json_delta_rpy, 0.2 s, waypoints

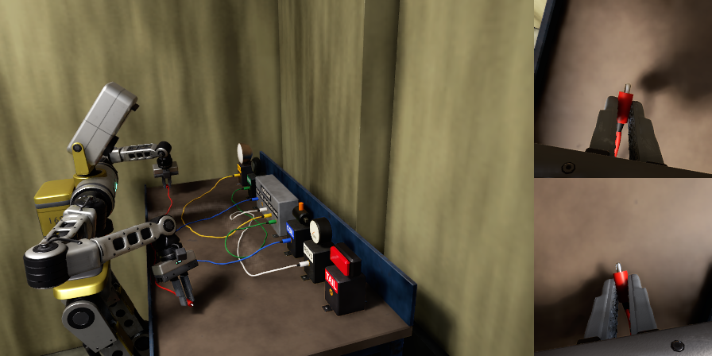R 286 -441 45, 18 -35 -92, -85 -52 3, 12. L 295 491 58, -1 34 -94, 100 5 0, 12. Base. Camera 253 -1379 699, 27 91 -33, 95 -30 -4

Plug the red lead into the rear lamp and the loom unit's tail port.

{"right": {"position": {"x": 79.8, "y": -29.7, "z": 37.6}, "rotation": {"roll": -5.9, "pitch": 9.8, "yaw": 15.4}, "grip": 0.00}, "left": {"position": {"x": 78.9, "y": -107.2, "z": 35.2}, "rotation": {"roll": -0.1, "pitch": 0.4, "yaw": -25.4}, "grip": 0.00}}
